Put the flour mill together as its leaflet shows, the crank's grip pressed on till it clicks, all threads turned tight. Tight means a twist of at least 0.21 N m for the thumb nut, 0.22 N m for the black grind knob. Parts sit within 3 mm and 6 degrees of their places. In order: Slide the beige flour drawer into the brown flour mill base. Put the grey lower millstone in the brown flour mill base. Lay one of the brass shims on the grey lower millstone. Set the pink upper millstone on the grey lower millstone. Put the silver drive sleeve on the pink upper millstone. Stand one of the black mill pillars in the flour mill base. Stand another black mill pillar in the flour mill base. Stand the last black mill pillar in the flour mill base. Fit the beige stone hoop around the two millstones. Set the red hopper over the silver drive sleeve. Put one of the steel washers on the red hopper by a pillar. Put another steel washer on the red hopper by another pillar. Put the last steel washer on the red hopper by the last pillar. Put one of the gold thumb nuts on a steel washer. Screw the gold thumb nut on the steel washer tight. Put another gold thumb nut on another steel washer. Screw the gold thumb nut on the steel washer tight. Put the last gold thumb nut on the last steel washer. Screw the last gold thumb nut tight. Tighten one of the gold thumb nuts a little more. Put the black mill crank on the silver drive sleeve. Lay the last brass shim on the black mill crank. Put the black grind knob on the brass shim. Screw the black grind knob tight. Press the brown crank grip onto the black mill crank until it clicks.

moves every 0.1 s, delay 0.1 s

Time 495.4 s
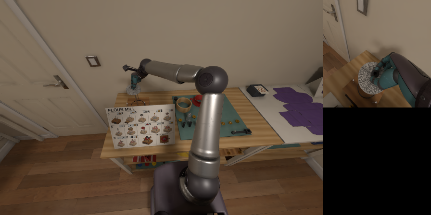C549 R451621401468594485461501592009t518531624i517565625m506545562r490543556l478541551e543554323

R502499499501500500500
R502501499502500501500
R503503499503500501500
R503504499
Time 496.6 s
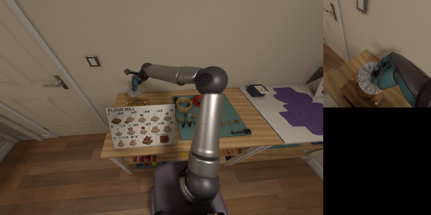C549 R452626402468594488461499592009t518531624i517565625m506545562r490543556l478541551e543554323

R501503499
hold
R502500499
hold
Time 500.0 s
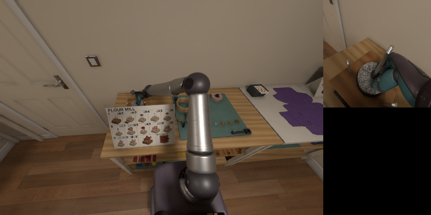C549 R452662402467594488461498592023t517520624i516573626m506543568r490540560l479539555e536566334

R503480498t498500500i499500500r500500502l500500502
R508465497500501500500t499500500m500501503r500500502e514486489
R518453495500503500500r500500502l500500502
R531452493500505500500r500500502
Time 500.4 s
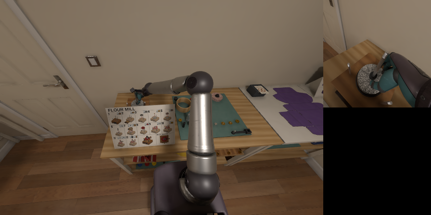C549 R453656402467594488462498592023t515520624i515574625m506543573r490540563l478539557e538564332

R547459490500508501500r500500502l501500502
R558468487500510501500r500500502
R566475486500512501500
R569478485499513501500
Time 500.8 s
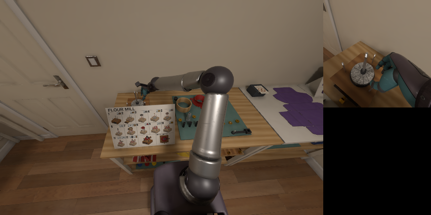C549 R467643399466594491470498595024t515520624i515574625m506544574r490540566l479539559e546554322

R570480485499513501500
R571483485499513501500
R571487485500513501500
R571491485500513501500
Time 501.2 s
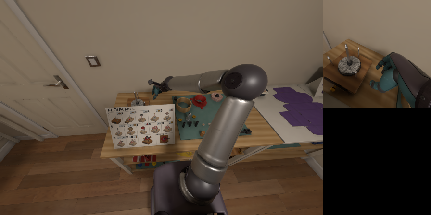C549 R489637395464593496485498599024t515520624i515574625m506544574r490540566l479539559e556545309

R571496484500513501500
R572500484499513500500
R571504485499513500500
R571509485500513501500
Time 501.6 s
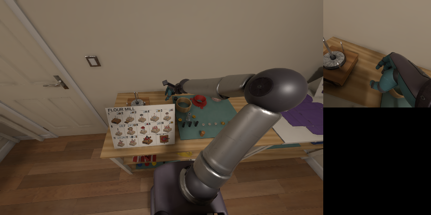C549 R512635391463593502500498600024t515520624i515574625m506544574r490540566l479539559e564541296

R570513485500513501500
R570517485500513501500
R569520485500513501500
R568522485500513501500
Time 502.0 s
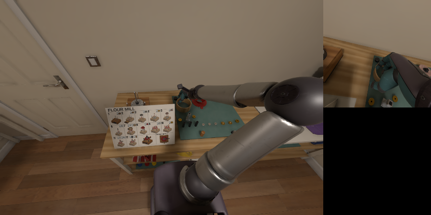C549 R535640387462592507514498599024t515520624i515574625m506544574r490540566l479539559e572540288

R568523484500512501500
R568522485500512500500
R567522485500512500500
R567522485500513500500
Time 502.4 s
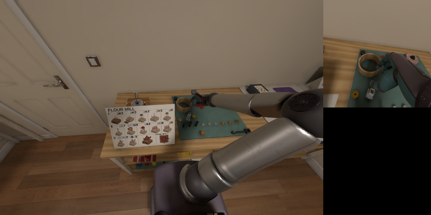C549 R560648382463592513530499595024t515520624i515574625m506544574r490540566l479539559e583545282

R567523485500513501500
R568523485500513501500
R568523485500513501500
R568522485500513500500
